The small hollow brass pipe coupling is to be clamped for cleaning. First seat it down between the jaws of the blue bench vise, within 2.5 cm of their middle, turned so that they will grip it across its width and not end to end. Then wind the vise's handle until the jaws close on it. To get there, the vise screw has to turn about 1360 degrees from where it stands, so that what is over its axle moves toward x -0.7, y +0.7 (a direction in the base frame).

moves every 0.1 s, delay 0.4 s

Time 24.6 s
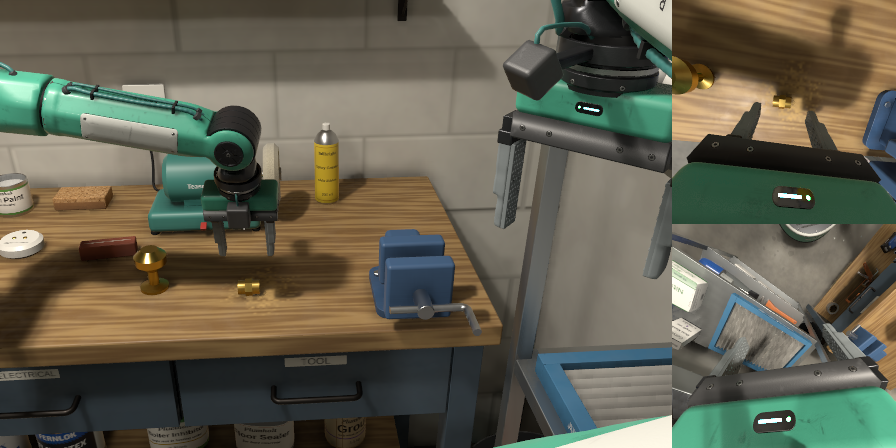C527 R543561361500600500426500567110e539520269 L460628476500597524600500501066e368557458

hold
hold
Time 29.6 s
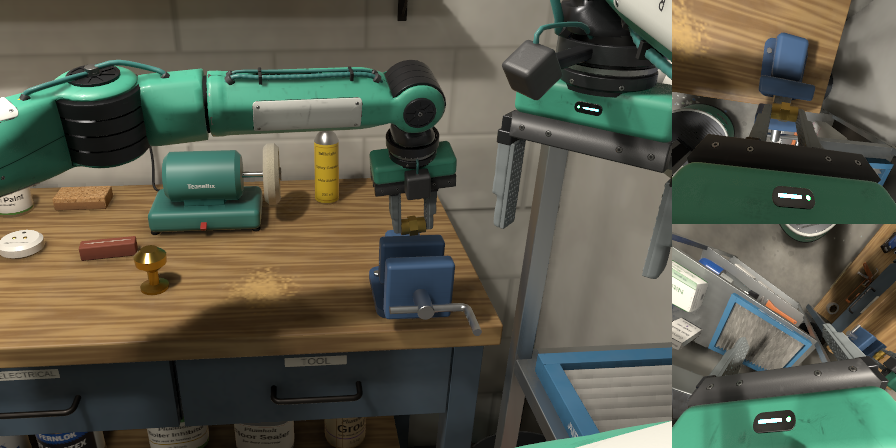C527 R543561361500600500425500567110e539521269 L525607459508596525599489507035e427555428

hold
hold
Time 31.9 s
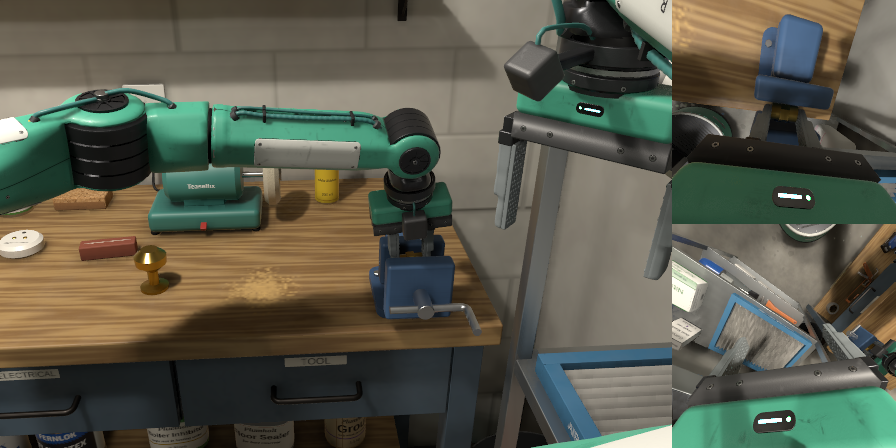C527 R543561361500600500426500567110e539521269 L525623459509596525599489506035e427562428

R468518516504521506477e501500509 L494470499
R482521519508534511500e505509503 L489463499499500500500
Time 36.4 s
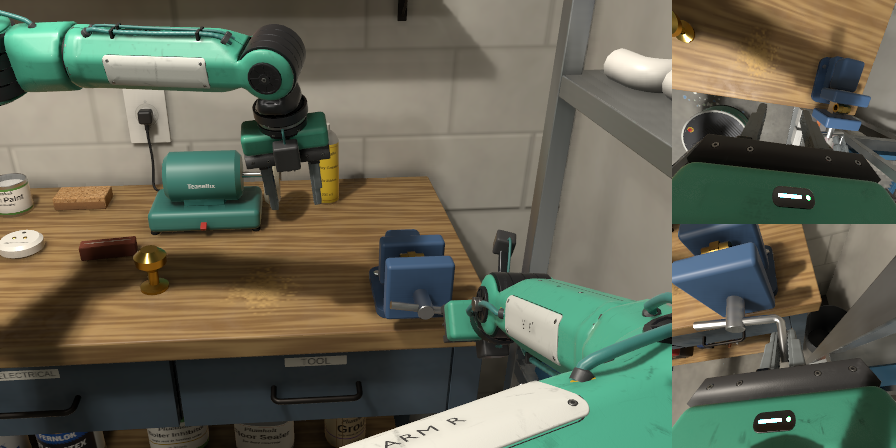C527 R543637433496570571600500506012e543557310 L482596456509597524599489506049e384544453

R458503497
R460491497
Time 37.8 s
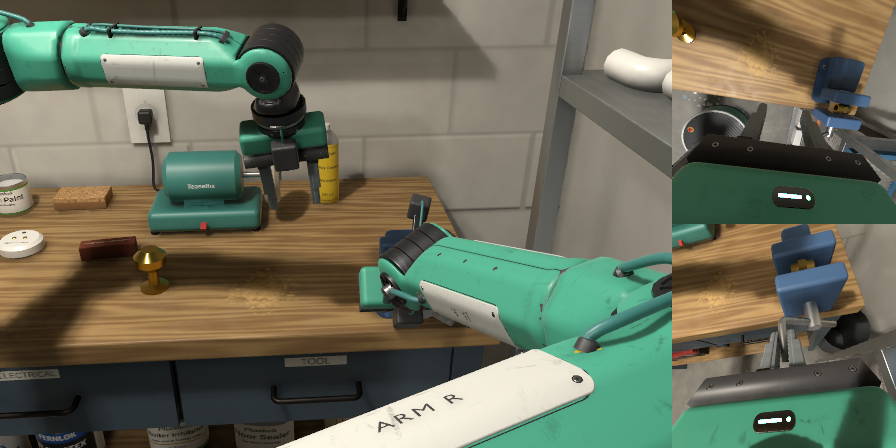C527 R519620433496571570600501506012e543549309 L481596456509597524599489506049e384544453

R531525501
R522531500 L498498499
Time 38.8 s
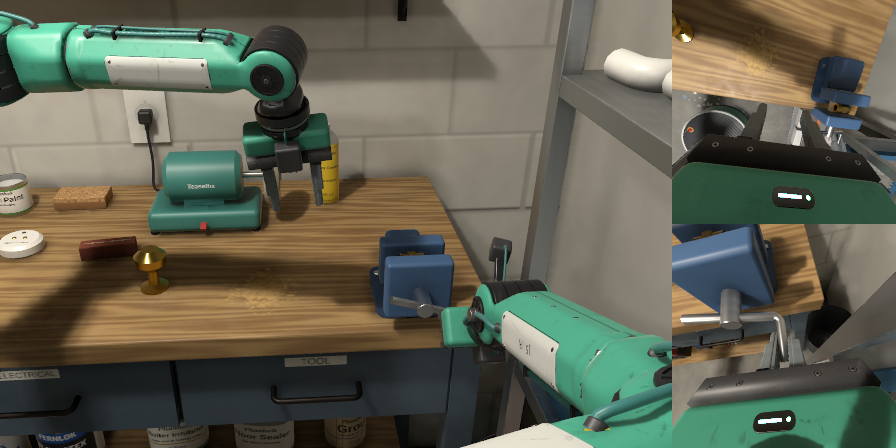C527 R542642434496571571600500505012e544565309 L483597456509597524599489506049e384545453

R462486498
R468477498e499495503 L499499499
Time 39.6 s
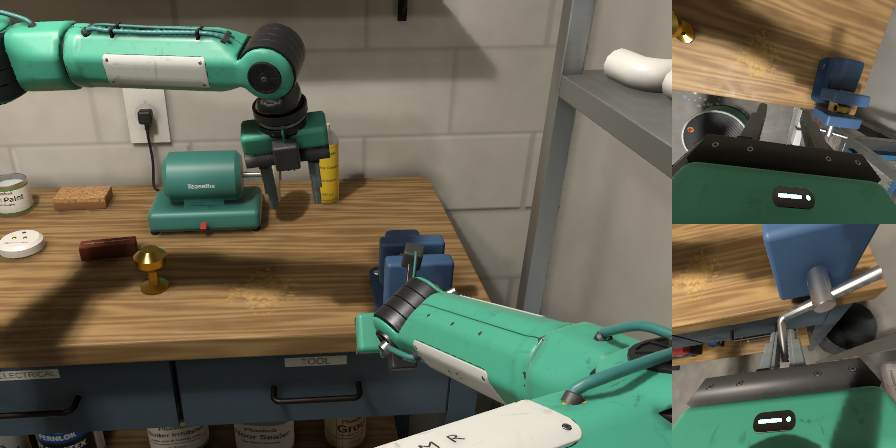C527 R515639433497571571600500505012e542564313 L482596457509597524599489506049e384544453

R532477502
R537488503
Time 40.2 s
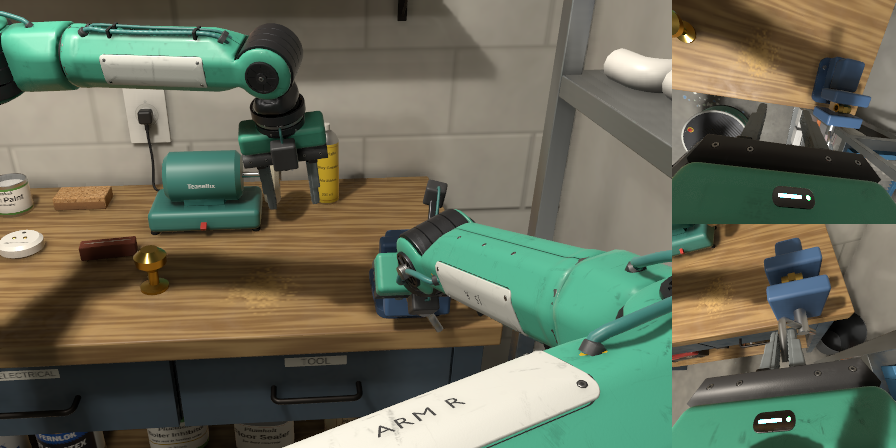C527 R523619434496570571600501506012e543551309 L482596456509597524599489506049e384544453

L498498499
R500501499
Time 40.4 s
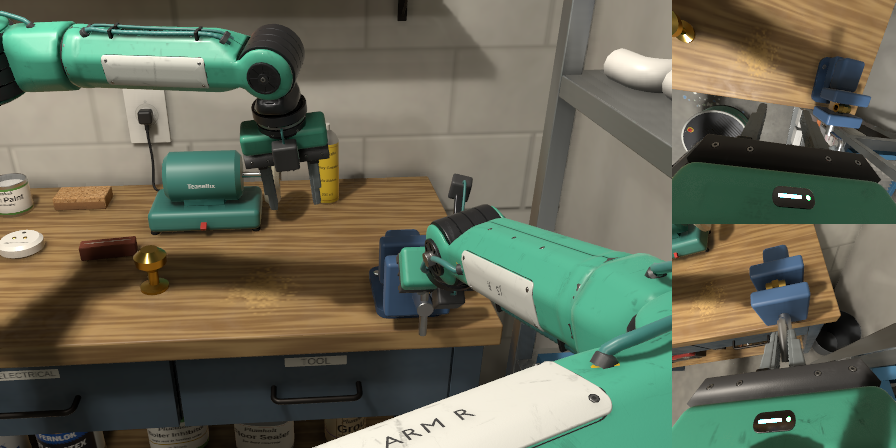C527 R530618434496570571600500505012e543551307 L482596456509597524599489506049e384544453

hold
hold
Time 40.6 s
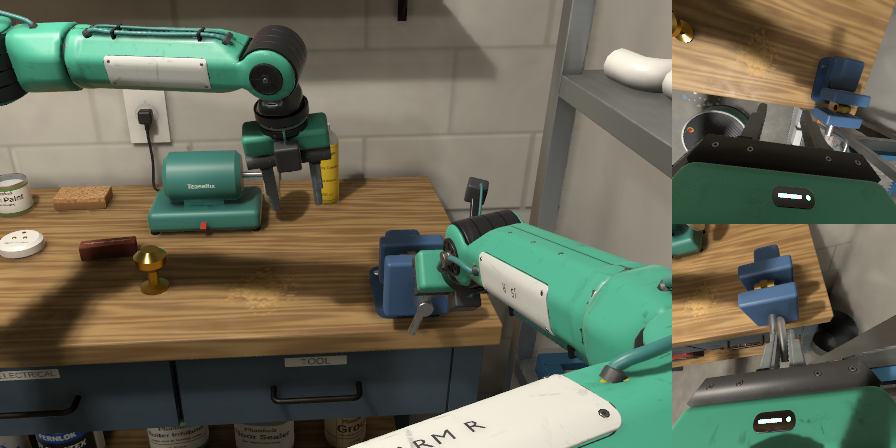C527 R534619435496571571600501506012e544553307 L482596457509597524599489506049e384544453

R502502500
R504503500
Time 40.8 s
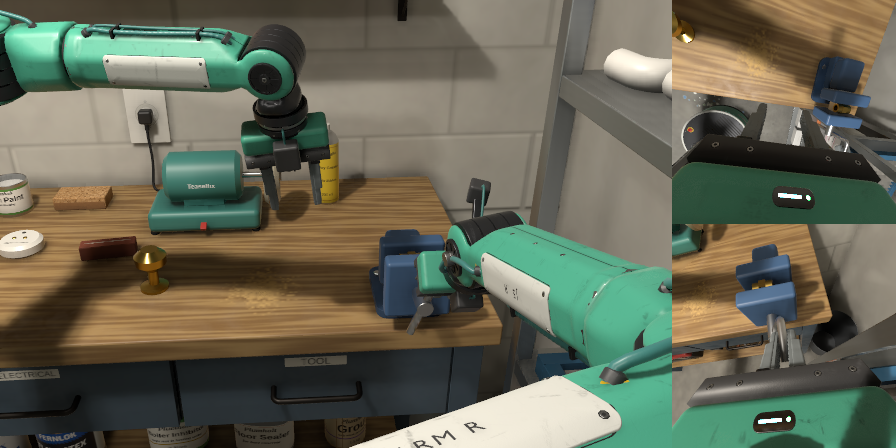C527 R534619435496571571600500505012e544553307 L482596456509597524599489506049e384544453

R505504500
R506504500
R506504500
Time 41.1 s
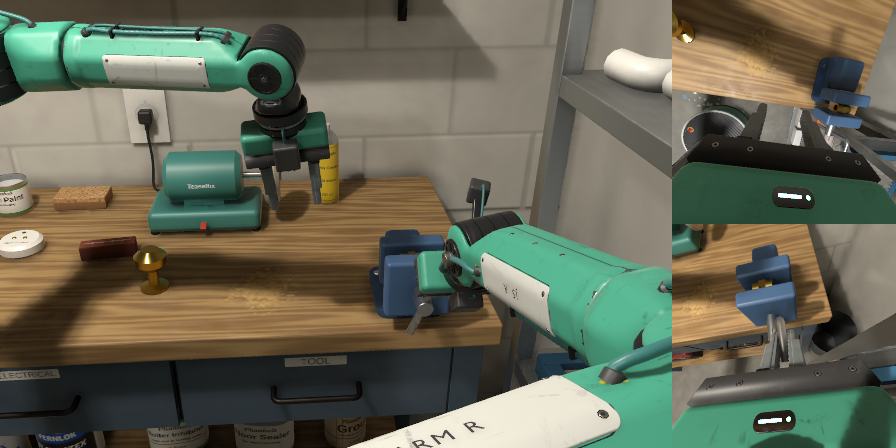C527 R534619435496571571600500505012e544553307 L482596456509597524599489506049e384544453

R506504500
R506504500
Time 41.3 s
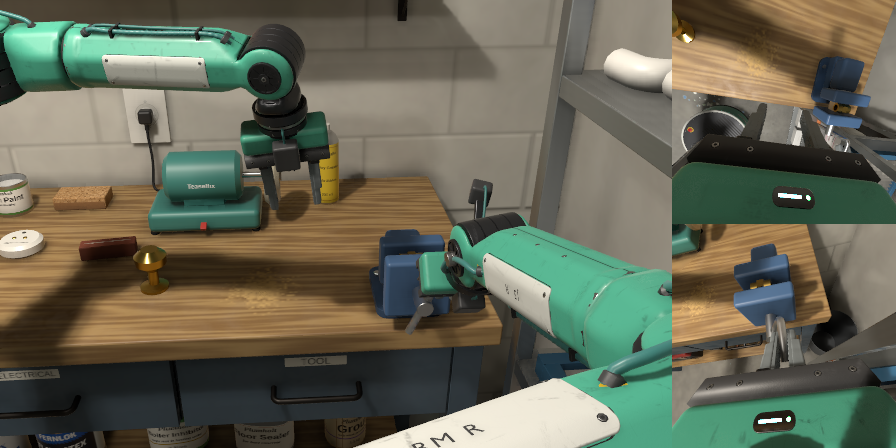C527 R535620435496571571600500506012e544554307 L482596456509597524599489506049e384544453

R506505500
R506505500
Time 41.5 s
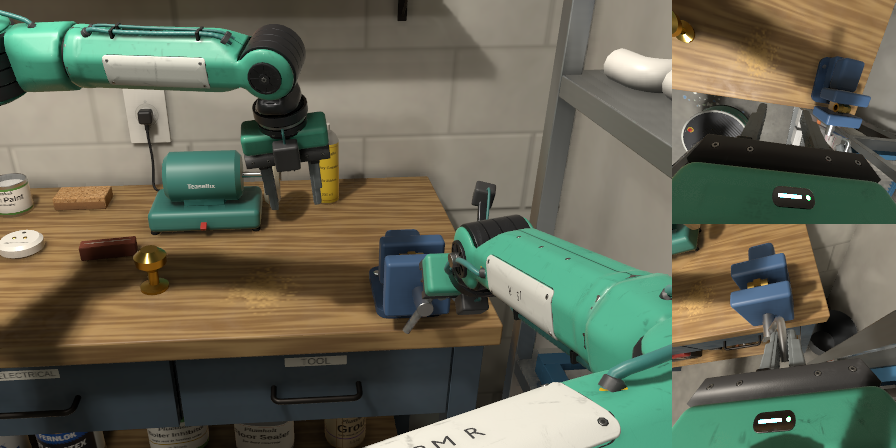C527 R536621435496571571600500506012e544555307 L482596456509597524599489506049e384544453

R506506500
R507507500
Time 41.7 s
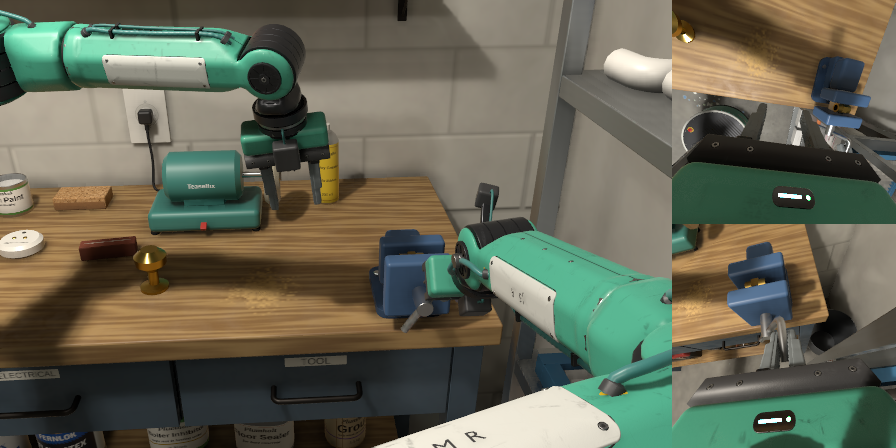C527 R537621435496571571600500506012e544555307 L482596456509597524599489506049e384544453

R508508500 L500500500
R499499499
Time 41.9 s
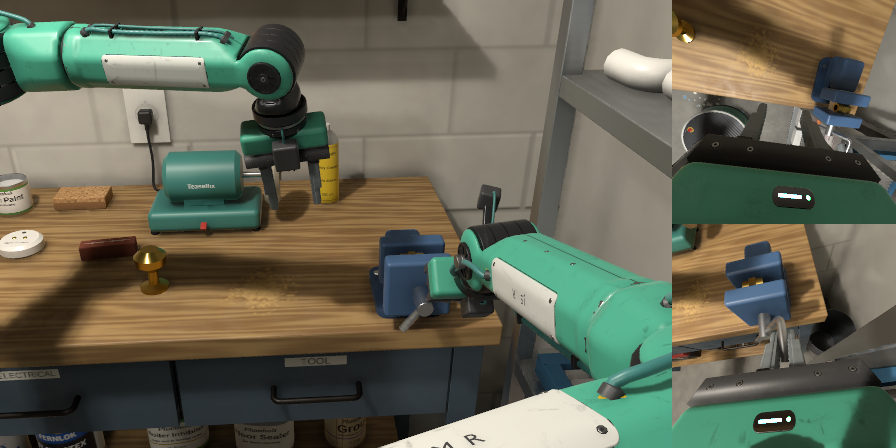C527 R538622435496571571600500506012e544556307 L482596456509597524599489506049e384544453

hold
hold
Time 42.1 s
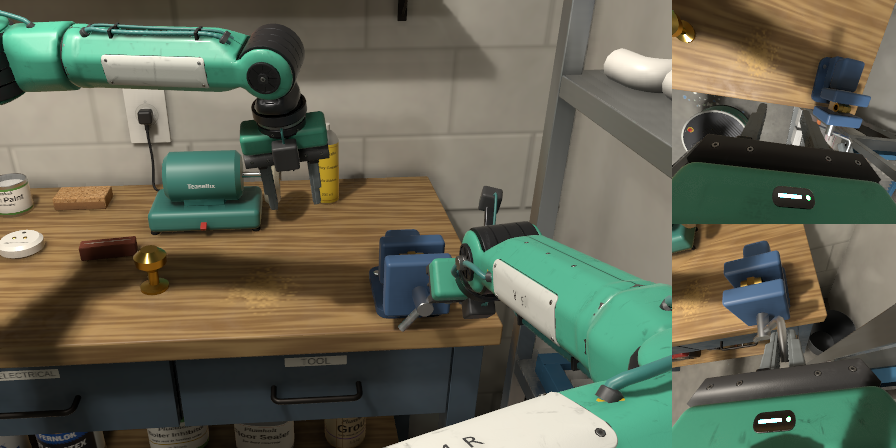C527 R538622435496571571600500506012e544557307 L482596456509597524599489506049e384544453

hold
R499497499 L498498498
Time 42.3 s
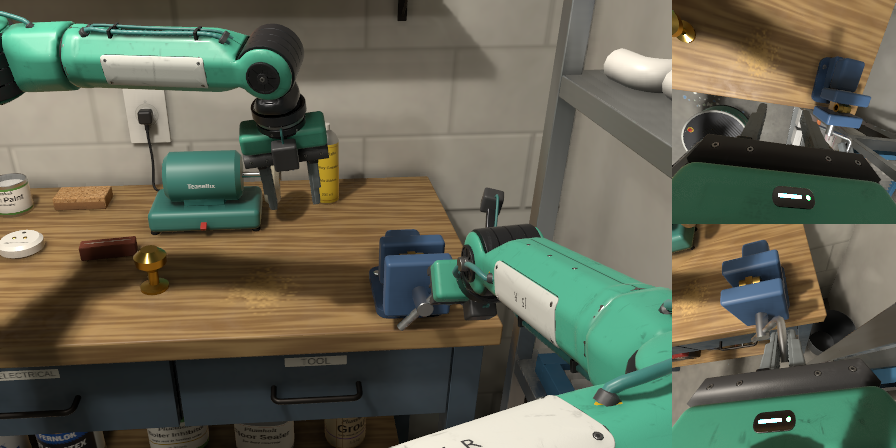C527 R539623435496570571600500506012e544558307 L482596456509597524599489506049e384544453

hold
R500497499500500499528 L499499499
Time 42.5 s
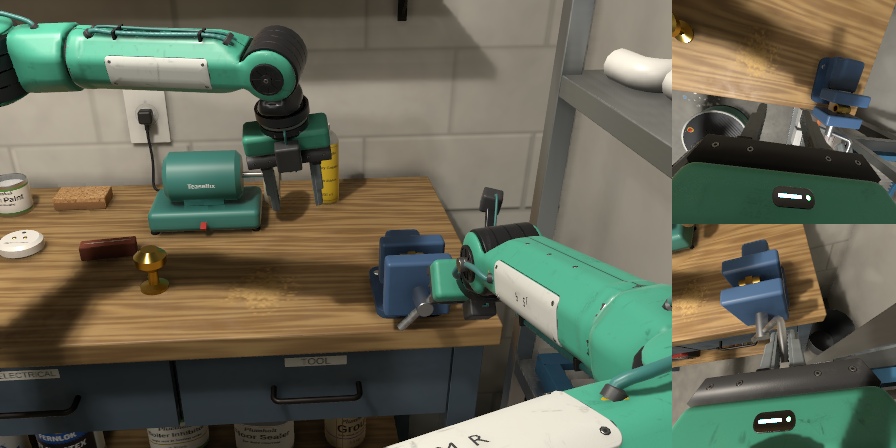C527 R539623435496571571600500505012e544557307 L483597457509597524599489506049e384545453

hold
hold
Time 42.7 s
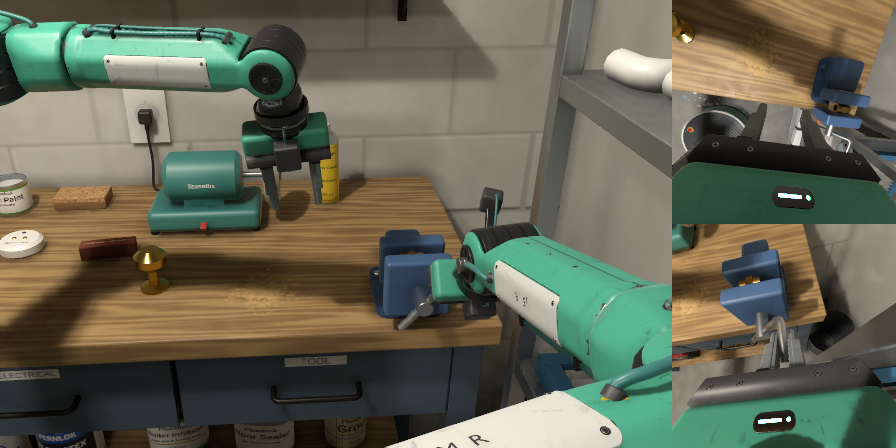C527 R539623435496571571600500505012e544557307 L482596456509597524599489506049e384544453

hold
R499497496
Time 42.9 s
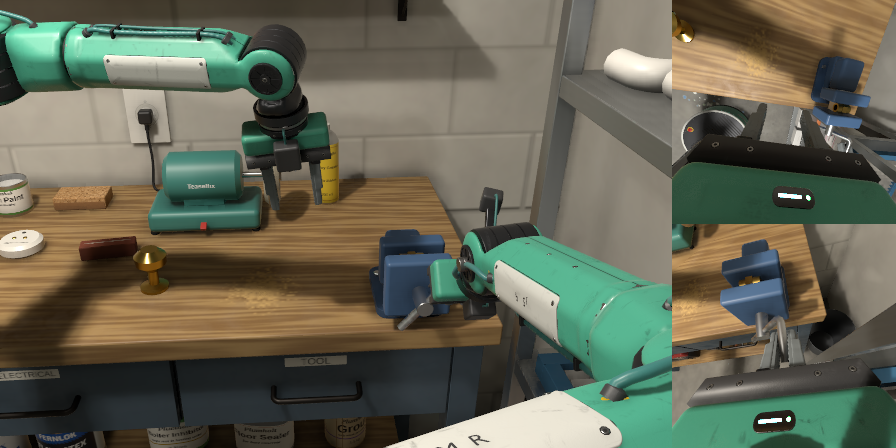C527 R539623435496571571600500505012e544557307 L482596456509597524599489506049e384544453

R499491491
R499484483
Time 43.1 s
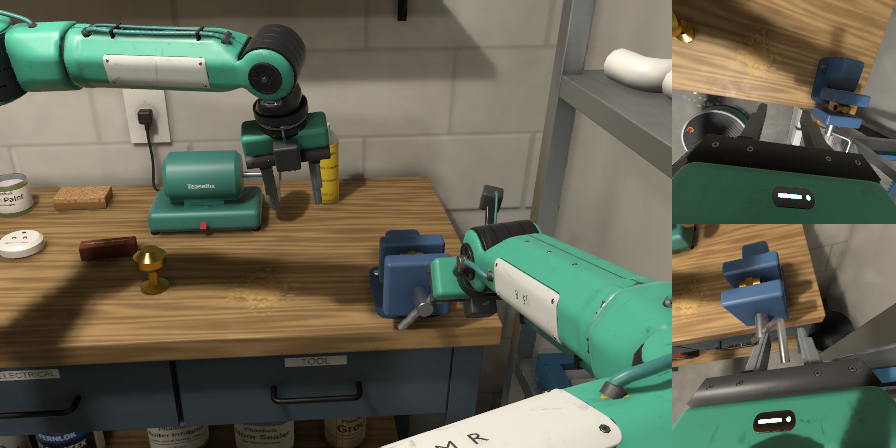C527 R539622435496571571600500506040e544556307 L482596456509597524599489506049e384544453

R498477476
R497474474
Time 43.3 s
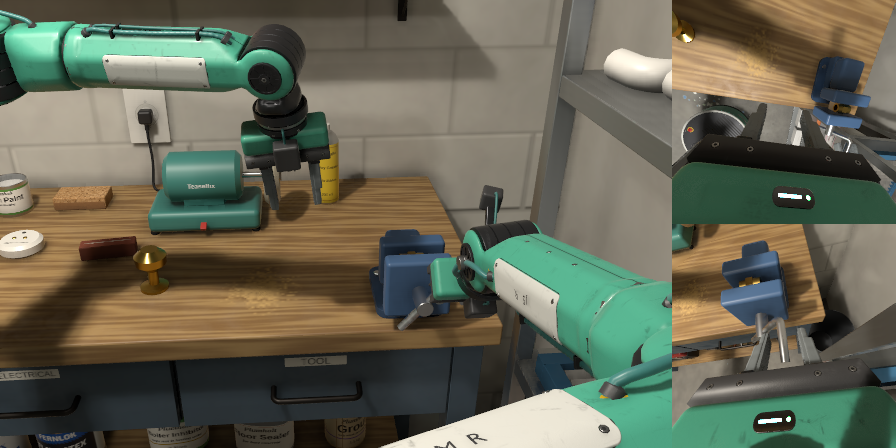C527 R539622435496571570600500506040e544556307 L482596456509597524599489506049e384544453

R494475475
R493479479
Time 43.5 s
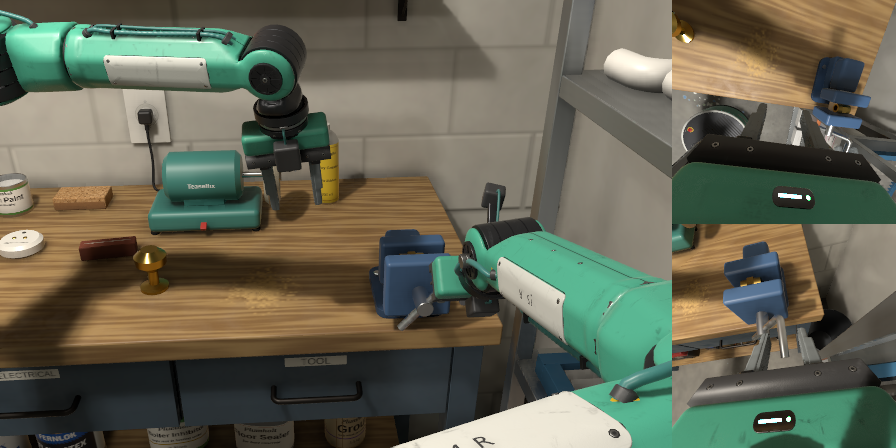C527 R539620433497571571600499505040e545555305 L482596457509597524599489506049e384544453

R494485485
R496492492
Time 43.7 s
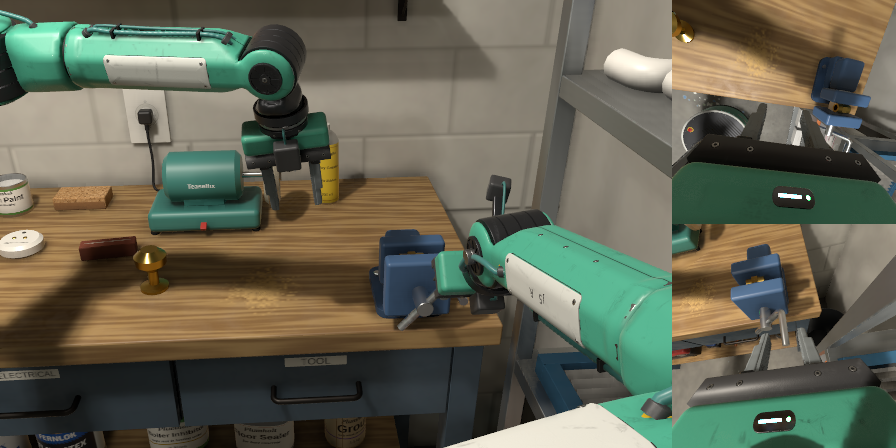C527 R539613426497571571600499505040e546551296 L482596456509597524599489506049e384544453

R498497497
hold
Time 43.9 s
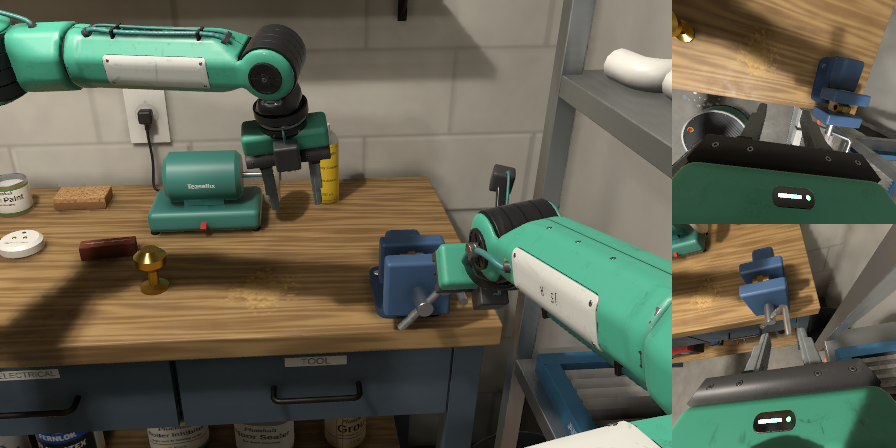C527 R538609422497571571600499505040e547549294 L482596456509597524599489506049e384544453

hold
hold
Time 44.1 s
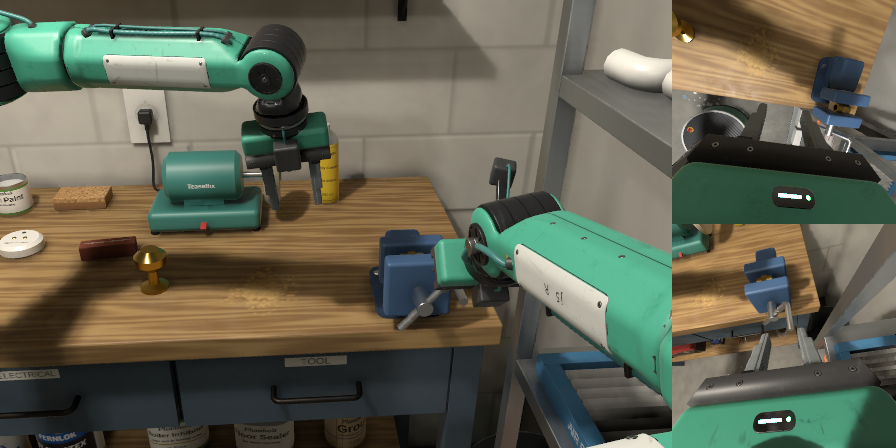C527 R537607419497571571600499505040e547548289 L482596456509597524599489506049e384544453

hold
hold
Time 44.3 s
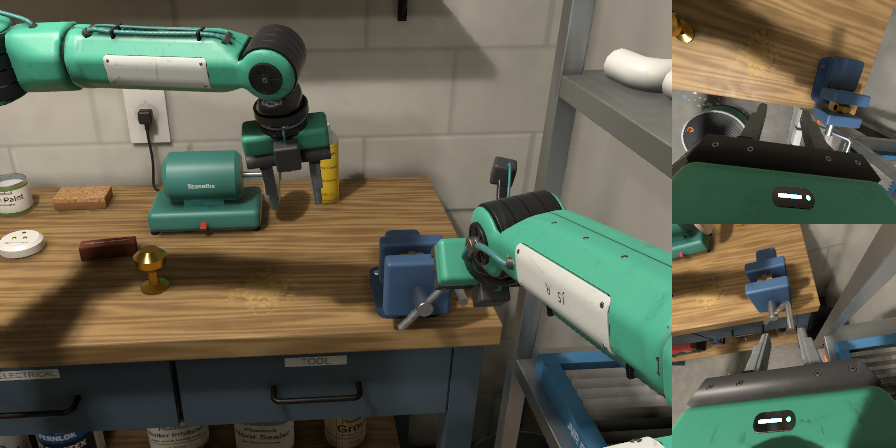C527 R537607419497571571600500505040e547548289 L482596456509597524599489506049e384544453

hold
hold
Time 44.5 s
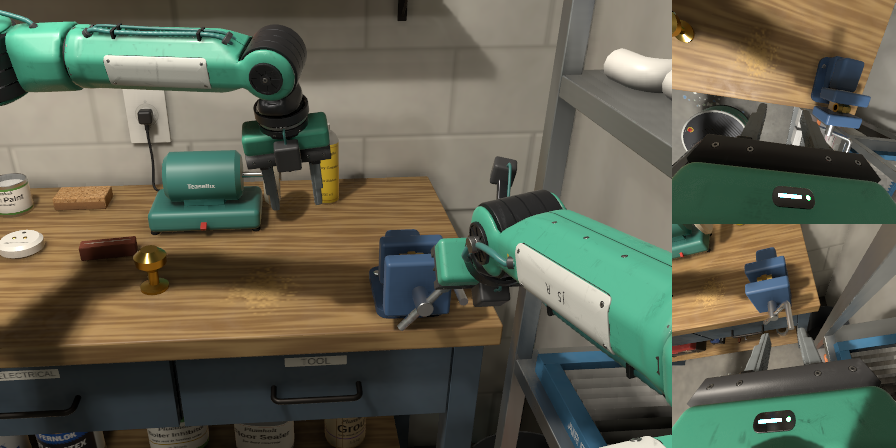C527 R537607419497571571600500505040e547548289 L482596456509597524599489506049e384544453

hold
hold
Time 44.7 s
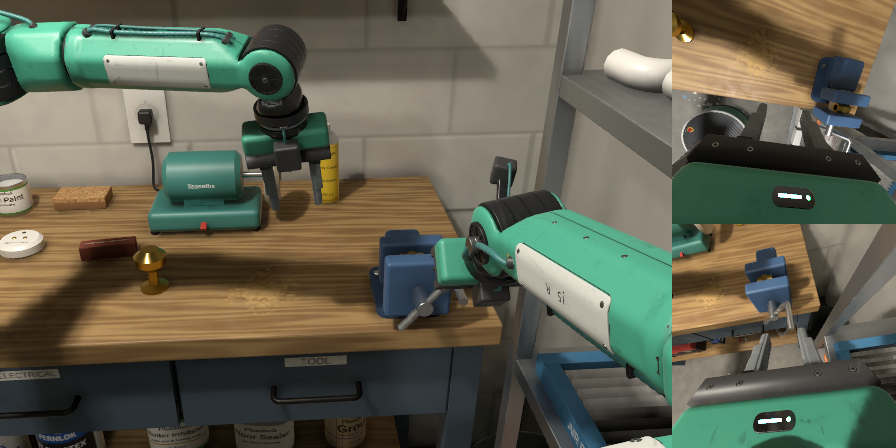C527 R537606419497571571600500505040e547548289 L482596456509597524599489506049e384544453

hold
hold
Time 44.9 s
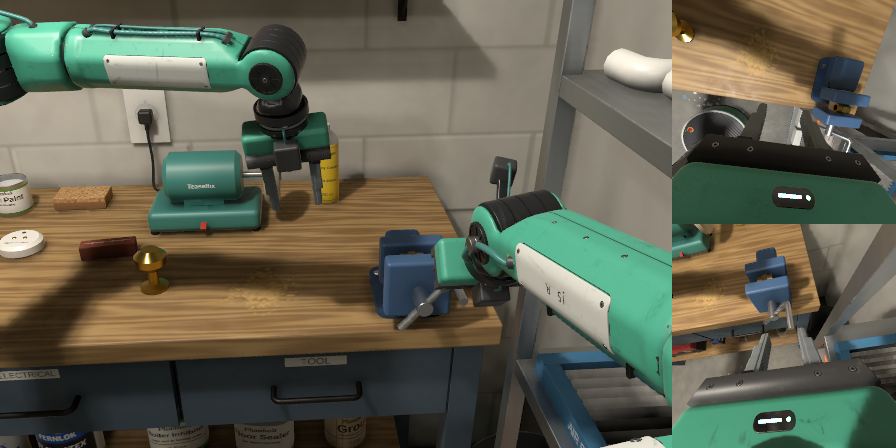C527 R537607419497571571600500505040e547548289 L482596456509597524599489506049e384544453

done
